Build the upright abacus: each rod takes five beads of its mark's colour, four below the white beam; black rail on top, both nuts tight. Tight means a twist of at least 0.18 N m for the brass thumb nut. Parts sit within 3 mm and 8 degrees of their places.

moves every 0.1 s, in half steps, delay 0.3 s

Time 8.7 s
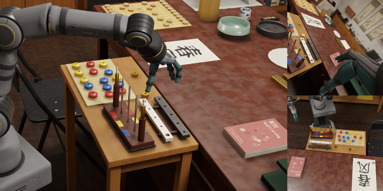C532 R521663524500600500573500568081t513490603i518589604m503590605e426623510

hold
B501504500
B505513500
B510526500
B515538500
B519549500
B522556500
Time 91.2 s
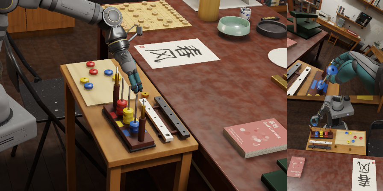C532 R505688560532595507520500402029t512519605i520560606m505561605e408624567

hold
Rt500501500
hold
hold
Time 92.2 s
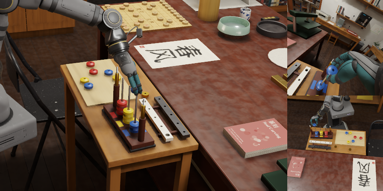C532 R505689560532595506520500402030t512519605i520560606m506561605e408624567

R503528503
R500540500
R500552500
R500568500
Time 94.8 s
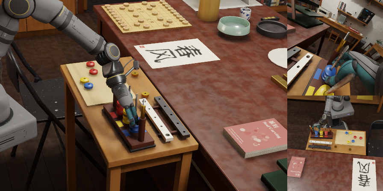C532 R502717559532595506520500402041t513513605i520566606m506566605e417627569

R439504602499490502500
R442506613499486502500
R445506617500484500500
R447506617502482501500
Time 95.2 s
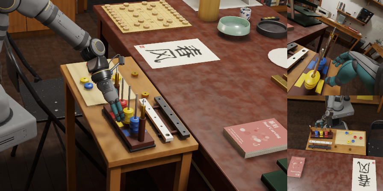C532 R491715564532594507521500402044t513511605i520567606m506568605e408624569

R449506618501482503500
R450506620501482503500
R454506622499484502500
R457506623500484500500
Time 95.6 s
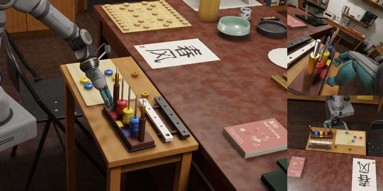C532 R481716584532594510530499405044t513511605i520567606m506568605e404623572

R460508622500482500500
R462506622502482501500
R466506623502482501500
R468506624502482501500
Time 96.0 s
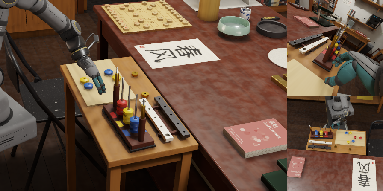C532 R472717606530595512540499408044t513511605i520567606m506568605e405624577

R471506625500482500500
R471506625500484500500
R474510622502488501500
R480516613502492501500
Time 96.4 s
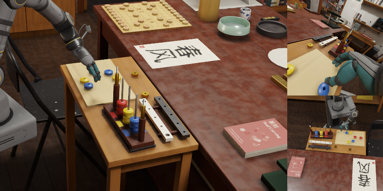C532 R465718628528595516550500413044t513511605i520567606m506568605e409628585

R490530583502494501500
R500540551
R506532521
hold
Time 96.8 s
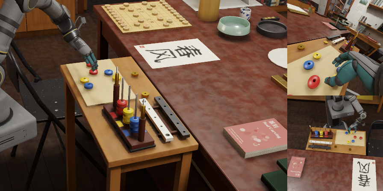C532 R461720650527595518556500417044t513511605i520567606m506568605e414636597

R502502501
hold
hold
hold
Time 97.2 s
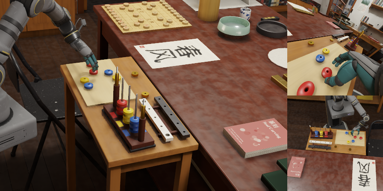C532 R461725657526595519558500418044t513511605i520567606m506568605e416641603

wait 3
R504510499
R508522501
R509532503
R509532503t500503500i500497500m500497500
R508522503t500506500i500495500m500495500
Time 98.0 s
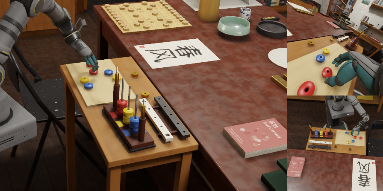C532 R461726657526595519558500418044t513511605i520567606m506568605e416641603

R504514499i500495500m500495500
Rt500505500i500495500m500495500
Rt500502500i500498500m500499500
R500500500t500506499i500496499m500496499
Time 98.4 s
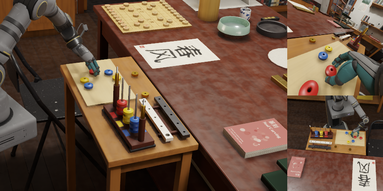C532 R462731658526595519558500418037t513514605i520564606m506564605e418644605

R500496500t501511498i500494499m499495499
R501480498m499495499
R504458493i499494499
R516440476t500506499i499495499
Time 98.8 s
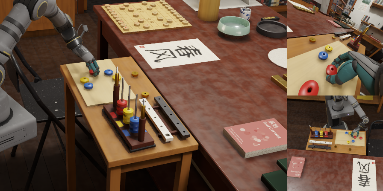C532 R462731658526595519558500418030t513518605i520561605m506561605e418644605

R531432456t500505499i500496499m500498499
R548428430t500504499i500497499
R558428414t500503500m501499500
R564430403t500504499
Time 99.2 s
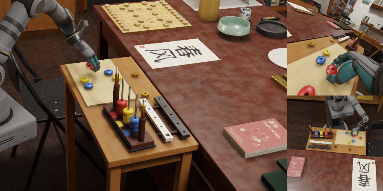C532 R464724655526595519558500419029t513519604i520560605m505560605e417641602

R566430402t501507499i499496500m500498500
R567430400498502499500
R566428402t501506499
R566430402t501504499i500497499m500499499
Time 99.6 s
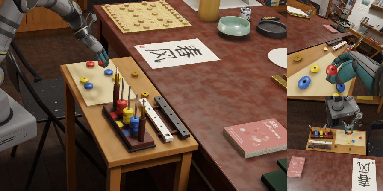C532 R474712640526595519558501419029t512518604i520560605m506560605e414632591

R564430401
R562434396t500503500m500499500
R553436391t500504499
R541446383t500507499i499496500m500498500
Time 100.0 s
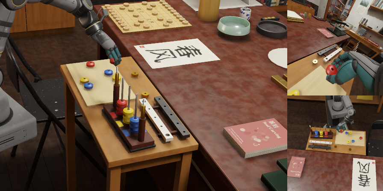C532 R485699623526595519558500418029t513518604i520560605m505560605e409626580

R526456378
R507470378t501506499
R493484386
R490506417t501505499i500497499
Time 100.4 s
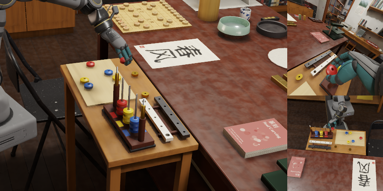C532 R494688603526595519558500418029t513518604i520560605m505560605e404623572

R493522451t500504499
R498522480t500503500m500499500
R500512494
Rt500504500
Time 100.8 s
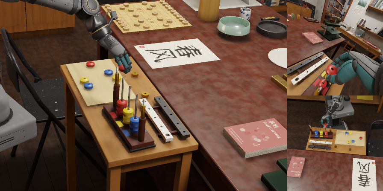C532 R493686585527594519558500418029t513518604i520560606m505560605e394621567

hold
hold
hold
Rt501503500i499498500
Rt501502500
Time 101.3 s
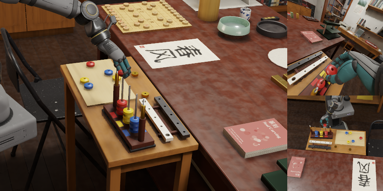C532 R493689583527595518557500418029t512518605i520560605m505560605e394621567

Ri500499500m500500499
hold
Rt500502499
hold
Rm500500501
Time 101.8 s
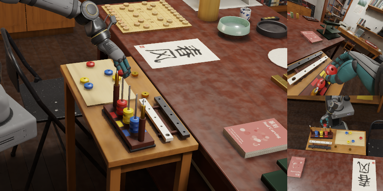C532 R493689583527595518557500418030t513517605i520560606m505560605e394621567

Rt500505499i499497499m500499500
R501504503t500506499m500498500
R503514505t500505500
R503524505t501506500i500497500m500498500
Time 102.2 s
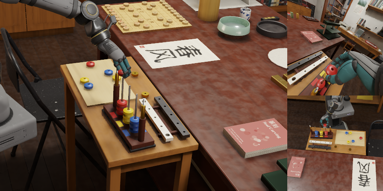C532 R493689583527595518557500418030t513517604i520560606m505560605e394621567

R501528503t501507499i500496499m500497499
R502538501
R500554500t500504499i500497500m500498500
R502572501m500499500
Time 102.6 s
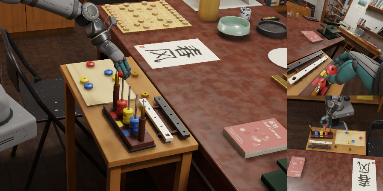C532 R493691584527595518557500418029t513518605i520560605m505560605e395621567

R500586500
R502582501t501503499
R500570500i499498499
R500546500t500501500i500499500m500499500
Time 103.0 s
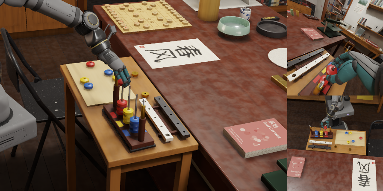C532 R493700584527595518557500418029t513518605i520560606m505560605e398621568

R500524500t500501500i500501500m500501500
Rt500499500
Rt500499500i500502500m500502500
Rt500498500i500502500m500503500
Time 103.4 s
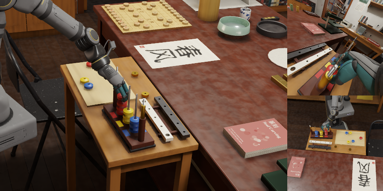C532 R493712584527595518557500418030t513518604i520560606m505560605e405623570

Rt500497500i500503500m500503500
Rt500496500i500504500m500504500
hold
hold
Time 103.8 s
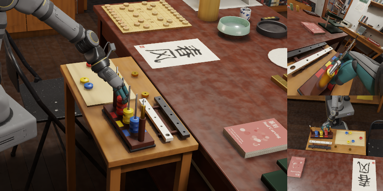C532 R493713584527595518557500418033t513517604i520562606m505562605e406623570

hold
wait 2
R495482496
R484466492
R463460484
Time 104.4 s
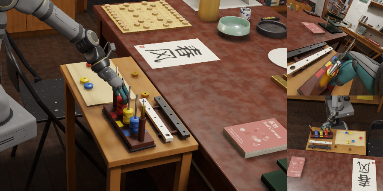C532 R493713584527595518557500418041t513513604i520566606m505566605e406623570

R446470480t500498500i500501500m500502500
R430484488500498500500
R424496508500494500500
R426510545500488500500
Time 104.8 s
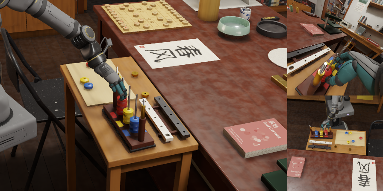C532 R487708582527594519557500418041t513512604i520566606m505566605e397621568

R440520579499480502500
R467524605499474502500
R495524616501472503500
R517524621501470503500
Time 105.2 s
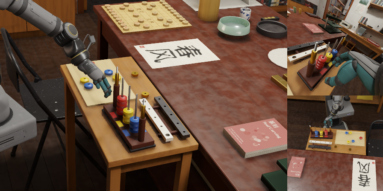C532 R476708585527594520561499421044t512511604i520567606m505568605e388621566

R528524621502470501500
R531522622500470500500
R531520622500470500500
R532520620500472500500
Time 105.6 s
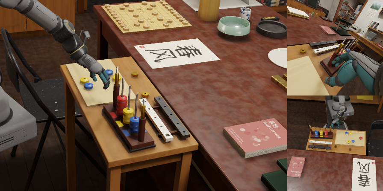C532 R474712606522595524574500433044t512511604i520567606m505568605e394621569

R532522620503472499500
R531526616503476499500
R529530604503482499500
R523538577
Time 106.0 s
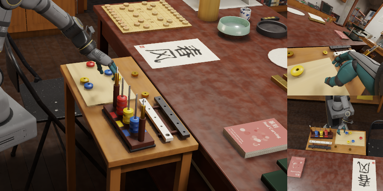C532 R480716628517595527585500447044t512511604i520567606m505568605e407625577

R516542547
R510532520
hold
hold
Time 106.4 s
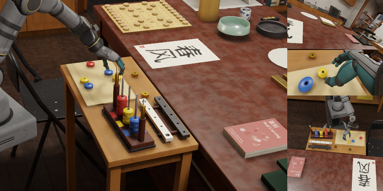C532 R484722645514595529589500455044t512511604i520567606m505568605e418632586

hold
hold
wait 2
R501500498
hold
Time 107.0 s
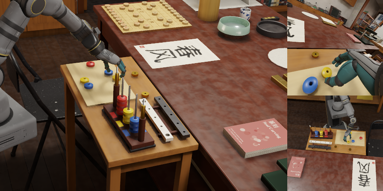C532 R485725647515594529589500455044t512511604i520567606m505568605e420635589

hold
R503510503
R506522506
R508532509
R508530509t500503500i500497500m500497500
R504522506t500506500i500494500m500495500
R503512503m500495500
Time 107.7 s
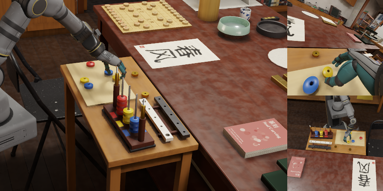C532 R485728647515594529589500455044t512511604i520567606m505568605e422636590

Rt500505500i500495500m500495500
Rt500501500m500499500
R500500500t500505499i499496499m500497499
R500498500t501506499i499496499
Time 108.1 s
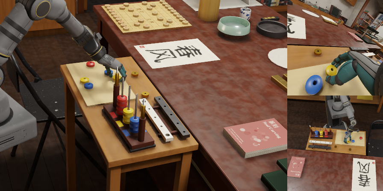C532 R486731648515594529589500455034t513516604i520562606m505563605e423638592

R501482498t501504499
R502462494t500504500m500498500
R512444477499502502500t500504500i500496500
R523438457499504502500t500506499i500496499m500497499
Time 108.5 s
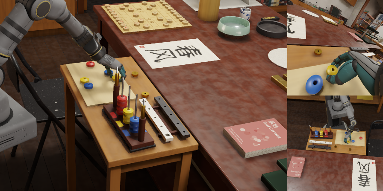C532 R486731648515594529589500455029t513518604i520559605m505560605e423638592

R536438430500510500500m500498499
R542438411500516500500t500504499i500497499m500499500
R545440397500522500500t500502500i500498500
R542440392500524500500
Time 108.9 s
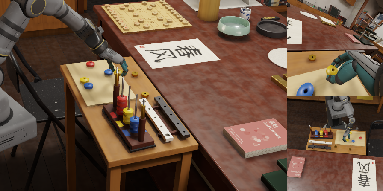C532 R488722644515595529589500454028t512519604i520558605m505560605e421634587

R536442390500524500500t501503500
R531440388497524501500t501505500i499497500m500498500
R524440388497524501500t501504500
R519442386498526499500
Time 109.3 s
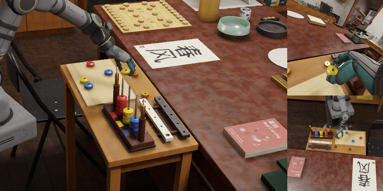C532 R496710623519594527581500441029t512518605i520558606m505560605e415628577

R513444384500526500500t500502499i500498499
R509444383500526500500m500499499
R503446383499524502500
R498446384500524500500t500502500
